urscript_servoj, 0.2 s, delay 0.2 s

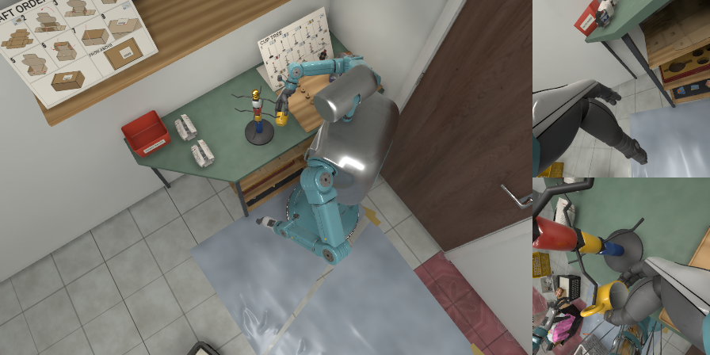R joints 25 46 -37 106 86 -71 78, 365 -127 955, -43 86 -28, 51 -2 -86, 51, tips 15 14 124, 24 80 125, 7 80 125. L joints -46 33 1 108 6 -21 27, 189 360 734, 0 0 -100, -100 0 0, 96, tips 15 12 123, 21 -106 124, 4 -106 125. Torso joints 390. Base. Camera -52 740 2586, 19 -31 -93, -89 -46 -3
servoj([0.4424, 0.8108, -0.6387, 1.8443, 1.4993, -1.2469, 1.3700]) # right
rq_move(119) # right
set_thumb([0.015, 0.014, 0.124]) # right
set_index([0.024, 0.080, 0.125]) # right
set_middle([0.007, 0.080, 0.125]) # right
servoj([-0.8037, 0.5733, 0.0121, 1.8900, 0.1123, -0.3667, 0.4672]) # left
rq_move(0) # left
set_thumb([0.015, 0.012, 0.123]) # left
set_index([0.021, -0.106, 0.124]) # left
set_middle([0.004, -0.106, 0.125]) # left
set_torso([0.390])
set_base([0.000, 0.000, 0.0000])

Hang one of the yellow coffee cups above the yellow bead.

servoj([0.4970, 0.7236, -0.6718, 1.6969, 1.4749, -1.2513, 1.2996]) # right
rq_move(158) # right
set_thumb([0.016, 0.029, 0.122]) # right
set_index([0.023, 0.072, 0.125]) # right
set_middle([0.007, 0.072, 0.124]) # right
set_base([0.000, 0.000, -0.0002])
